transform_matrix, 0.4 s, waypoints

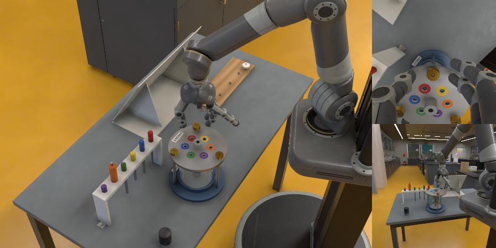R 478 49 218, 0 0 -100, -97 -25 0, 62, tips 0 -47 183, 30 38 184, 0 38 184, -30 126 155. Base. Camera 291 1197 1431, 13 -67 -73, -98 -19 0
matrix: 0.249 -0.969 0.002 0.478 -0.969 -0.249 0.001 0.049 0.000 -0.002 -1.000 0.218; gripper: 0.062; thumb: 0.000 -0.047 0.183; index: 0.030 0.038 0.184; middle: 0.000 0.038 0.184; ring: -0.030 0.126 0.155
base: 0.000 0.000 0.000

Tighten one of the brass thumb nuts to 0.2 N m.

matrix: 0.569 -0.823 0.001 0.478 -0.823 -0.569 0.001 0.048 0.000 -0.002 -1.000 0.227; gripper: 0.034; thumb: 0.000 -0.029 0.176; index: 0.030 0.027 0.178; middle: 0.000 0.027 0.178; ring: -0.030 0.125 0.156
base: 0.000 0.000 -0.001
